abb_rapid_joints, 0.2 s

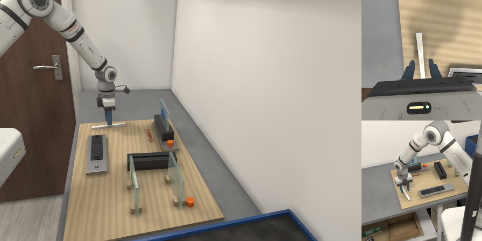R joints -47 42 101 0 38 30, 437 399 45, 0 0 -100, 29 -96 0, 36. Torso joints 559. Base. Camera 584 -634 576, 16 88 -45, 99 -14 8
MoveAbsJ [-46.6,42.1,100.7,-0.2,37.5,30.0], vmax, fine, tool0;
g_MoveTo 36.5;
Set_torso [558.7];
Set_base [0.0,0.0,0.0];

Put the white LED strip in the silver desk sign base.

MoveAbsJ [-46.8,43.7,100.7,-0.2,36.0,30.2], vmax, fine, tool0;
Set_base [0.1,0.0,0.0];
